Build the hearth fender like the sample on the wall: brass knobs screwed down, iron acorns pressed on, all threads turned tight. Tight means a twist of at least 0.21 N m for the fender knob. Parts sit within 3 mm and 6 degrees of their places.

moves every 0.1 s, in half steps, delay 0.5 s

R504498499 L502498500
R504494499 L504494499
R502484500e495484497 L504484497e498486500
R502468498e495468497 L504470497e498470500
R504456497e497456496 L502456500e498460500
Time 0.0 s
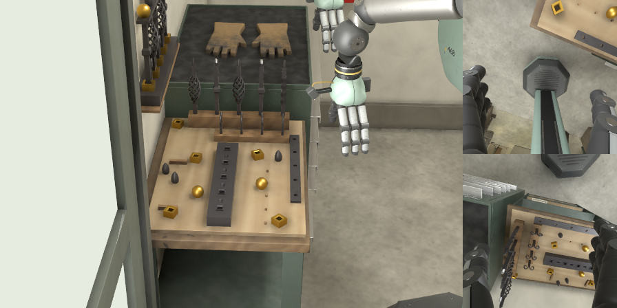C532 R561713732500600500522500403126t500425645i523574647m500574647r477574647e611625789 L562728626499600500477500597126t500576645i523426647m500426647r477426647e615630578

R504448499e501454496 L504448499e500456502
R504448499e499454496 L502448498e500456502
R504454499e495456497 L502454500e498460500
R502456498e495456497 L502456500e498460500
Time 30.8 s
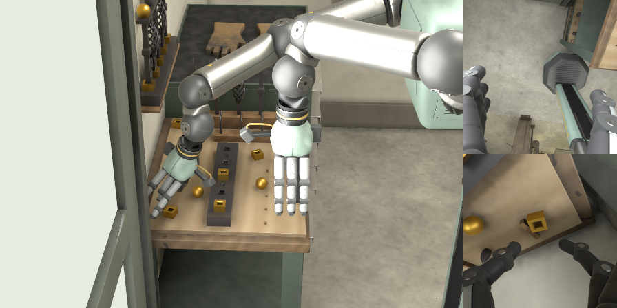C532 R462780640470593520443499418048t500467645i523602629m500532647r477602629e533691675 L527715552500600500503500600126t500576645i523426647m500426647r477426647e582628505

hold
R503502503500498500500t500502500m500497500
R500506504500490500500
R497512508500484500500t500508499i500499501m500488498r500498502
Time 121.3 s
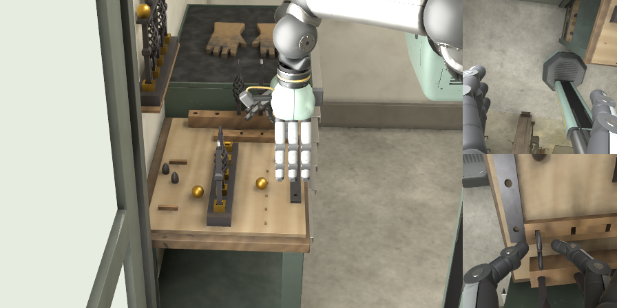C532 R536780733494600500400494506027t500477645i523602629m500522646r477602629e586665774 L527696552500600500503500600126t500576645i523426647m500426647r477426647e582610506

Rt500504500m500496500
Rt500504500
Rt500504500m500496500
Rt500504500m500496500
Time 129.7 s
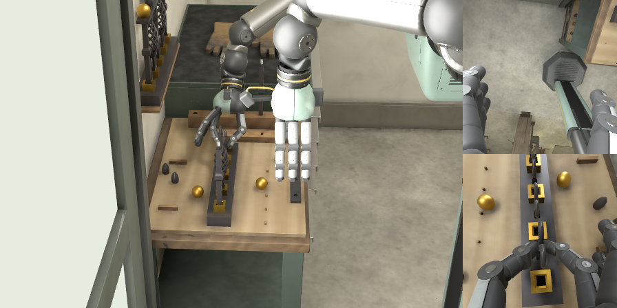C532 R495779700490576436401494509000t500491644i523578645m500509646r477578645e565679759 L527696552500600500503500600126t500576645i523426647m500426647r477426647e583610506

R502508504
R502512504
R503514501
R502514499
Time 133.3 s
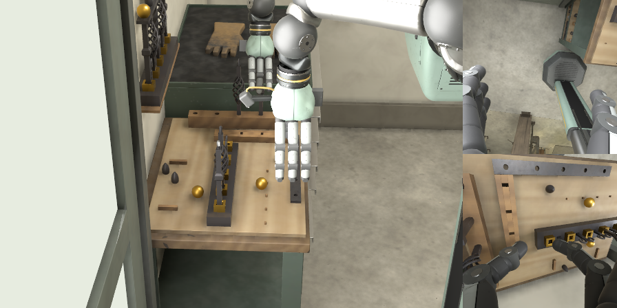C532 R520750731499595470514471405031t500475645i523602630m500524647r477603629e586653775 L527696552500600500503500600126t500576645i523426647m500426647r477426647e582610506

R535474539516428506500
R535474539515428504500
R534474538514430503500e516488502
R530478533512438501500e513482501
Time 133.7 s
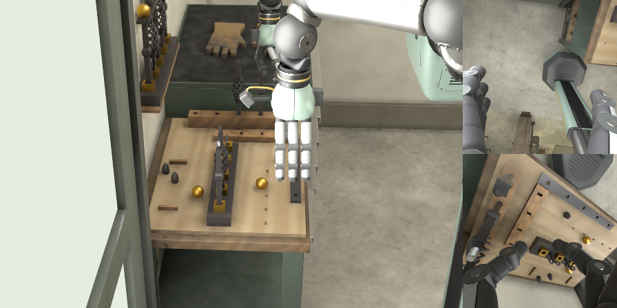C532 R527744740502598482563485424031t500475645i523602630m500524647r477603629e592651777 L527696552500600500503500600126t500576645i523426647m500426647r477426647e582610506

R525480526511450500500e508474499
R520486520508466499500e504474498
R510492509504484498500
hold
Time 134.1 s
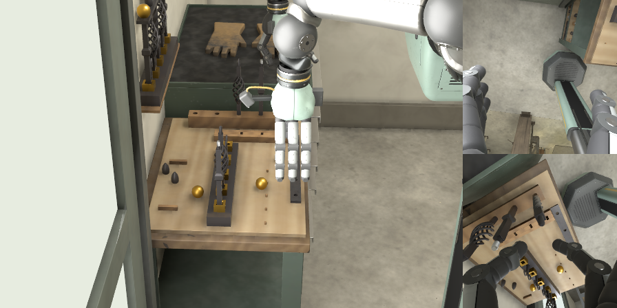C532 R534739748504600492592493460031t500475645i523602630m500524647r477603629e596651778 L527696552500600500503500600126t500576645i523426647m500426647r477426647e582610506

hold
hold
R499512498t500503500m500497500
R499528498t500505500m500495500
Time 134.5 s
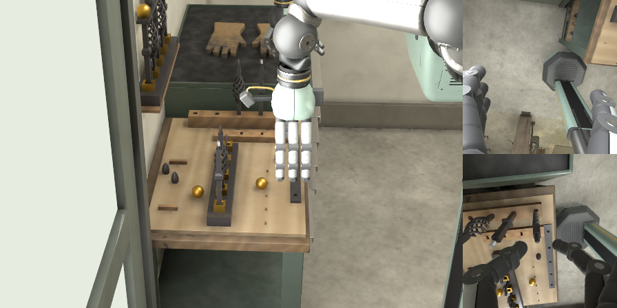C532 R538736753506600500600494492031t500475645i523602630m500524647r477603629e599646779 L527696552500600500503500600126t500576645i523426647m500426647r477426647e582610506

R498538496498500501500
R498540496t500505500m500495500
R499536498t500505500m500495500
R502528499m500495500
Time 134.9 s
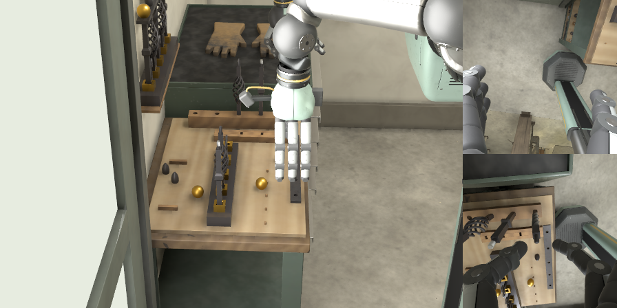C532 R538736753506600500600494492031t500475645i523602630m500524647r477603629e599646779 L527696552500600500503500600126t500576645i523426647m500426647r477426647e582610506

R504518498t500504500m500495500
R504510498t500504500m500495500
R501504497t500504500m500495500
Rt500504500m500495500
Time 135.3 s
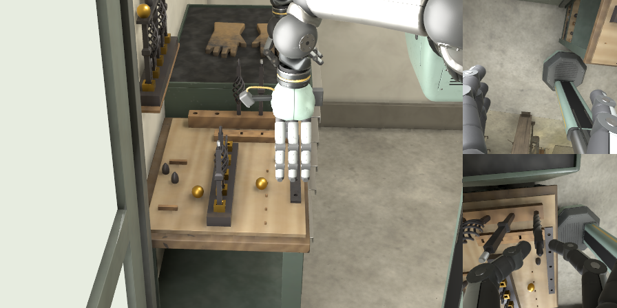C532 R537744753506600500599494492020t500480645i523602630m500518647r477603629e596647778 L527696552500600500503500600126t500576645i523426647m500426647r477426647e582610506

R502498499t500504499m500492497
Rt500513494i500496503m500478489r500497502
Rt500522488i500494505m500467478r500494505
R502494499t500524486i500494505m500465476r500494505
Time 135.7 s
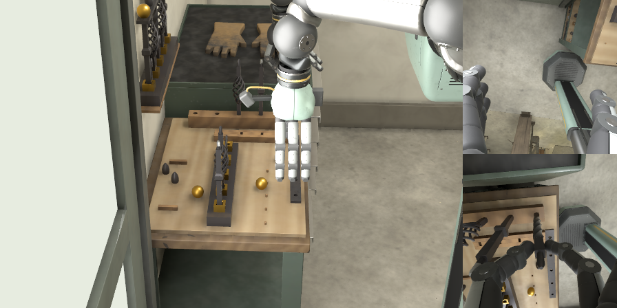C532 R537748753506600500600494492010t500485645i523602630m500513647r477603629e595648778 L527696552500600500503500600126t500576645i523426647m500426647r477426647e583610506

R502478499t500524487i500494505m500464477r500494505
R504460498i500494505r500494505
R504450498i500493505r500493505
R504448498i500494504r500494504
R500448496
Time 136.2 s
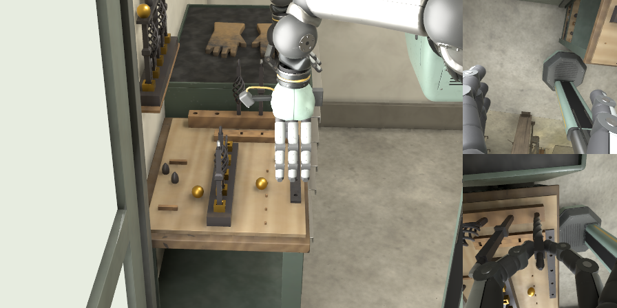C532 R537749753506600500600494492006t500487644i523599632m500510646r477599632e595648778 L527696552500600500503500600126t500576645i523426647m500426647r477426647e582610506

R498450490i500496502r500496502e491476495
R492456477i500496502r500496502e475464489
R484462463i500496502r500495502e466464487
R478468449499500498500i500495502r500495503
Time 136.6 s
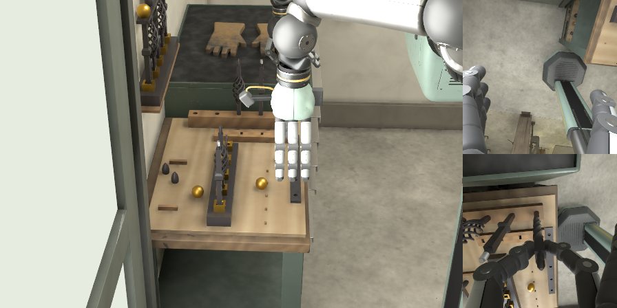C532 R537741753506600499600494492005t500487644i523591639m500510646r477591639e598647778 L527696552500600500503500600126t500576645i523426647m500426647r477426647e583610506

R473472438i500495502r500495503
R465474426i500495502r500495502
R460476417i500496502r500498501e425450458
R458476414e421450449
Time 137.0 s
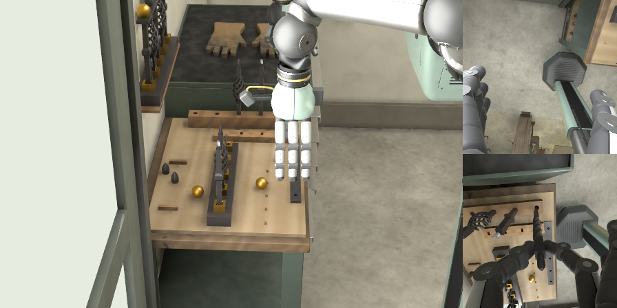C532 R536732750506600499600494492005t500487644i523586642m500510646r477586641e597643778 L527696552500600500503500600126t500576645i523426647m500426647r477426647e582610506

R456476410499500498500r500499500
R456480410
R456482410
R456482410
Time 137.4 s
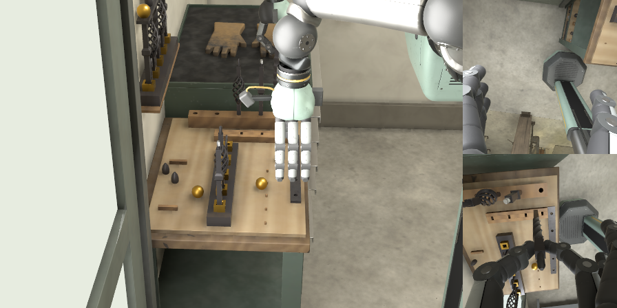C532 R528726735507600499599493492005t500487644i523579644m500510646r477579645e581632771 L527696552500600500503500600126t500576645i523426647m500426647r477426647e582610506

R457482412e435478432
R456482414498500501500e441480430
R458484418e445488430
R458490418e446496427
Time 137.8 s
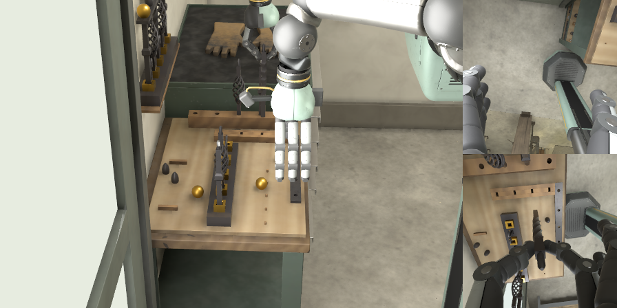C532 R519722718508600499599492492005t500487644i523577645m500510646r477578645e569626762 L527696552500600500503500600126t500576645i523426647m500426647r477426647e582610506

R456494419e449498422
R460504428
R464512442501500502500
R473522457
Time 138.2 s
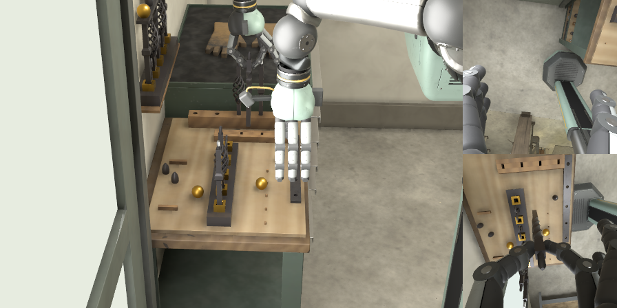C532 R508719699507600498599493492005t500487644i523577645m500510646r477578645e555622747 L527696552500600500503500600126t500576645i523426647m500426647r477426647e583610506

R481524471501500502500
R492518486
R497510497
R500504500
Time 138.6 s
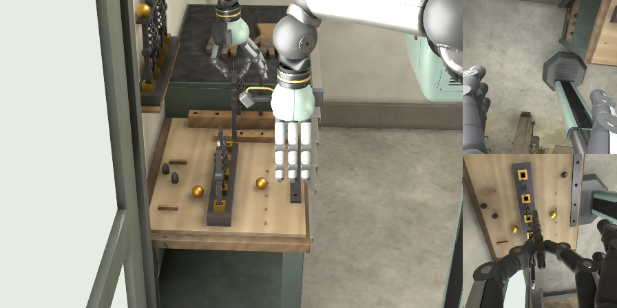C532 R497719680508600498599492492005t500487644i523577645m500510646r477578645e542622729 L526696552500600500503500600126t500576645i523426647m500426647r477426647e583610506

R503498501
R503496501501500502500
hold
hold
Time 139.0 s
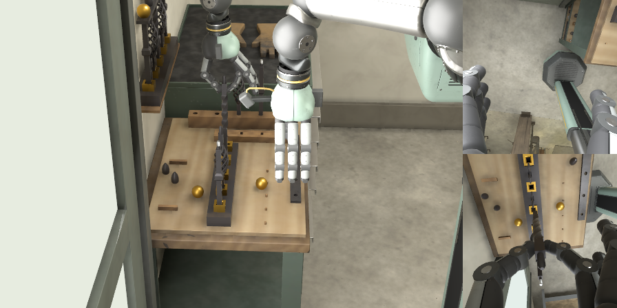C532 R493723674507600499599493492005t500487644i523577645m500510646r477578645e539624723 L526696552500600500503500600126t500576645i523426647m500426647r477426647e583610506

hold
hold
R504498505
hold
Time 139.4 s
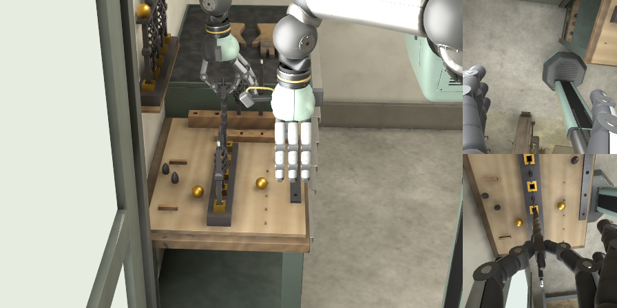C532 R493724674506600500599494492005t500487644i523577645m500510646r477578645e539625723 L527696552500600500503500600126t500576645i523426647m500426647r477426647e583610506

R504496505
hold
hold
hold
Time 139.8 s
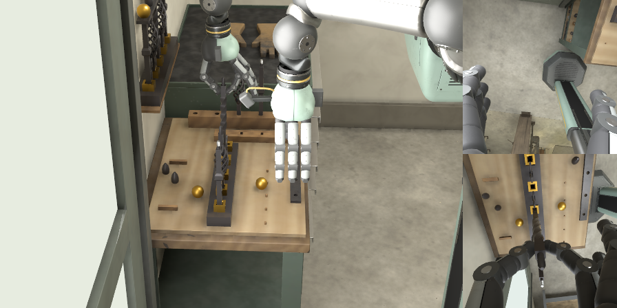C532 R493724674506600500599494492005t500487644i523577645m500510646r477578645e539625723 L527696552500600500503500600126t500576645i523426647m500426647r477426647e583610506

R504508494
R503520488
R503532492
R502538499
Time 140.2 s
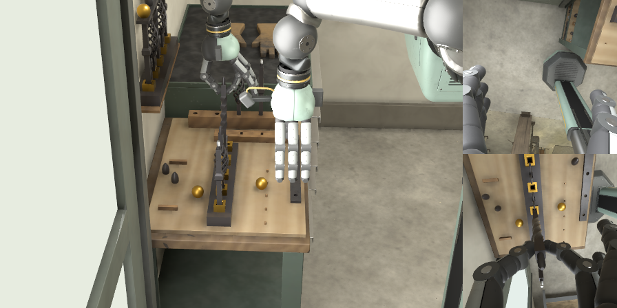C532 R493724674506600500599494492005t500487644i523577645m500510646r477578645e539625724 L527696552500600500503500600126t500576645i523426647m500426647r477426647e583610506

R503536501
R503530501
R503524501
R503518503
